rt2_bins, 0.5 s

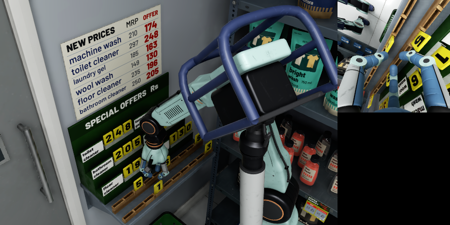R 379 99 965, 0 0 -100, 100 -1 0, 26, tips 0 -21 147, 18 11 146, -18 10 146. Base. Camera -254 697 1954, 54 -56 -63, -73 -69 0

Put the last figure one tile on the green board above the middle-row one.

0 121 129 115 128 128 128 209 128 128 128 128 128 128 128 128 128 128 128 128
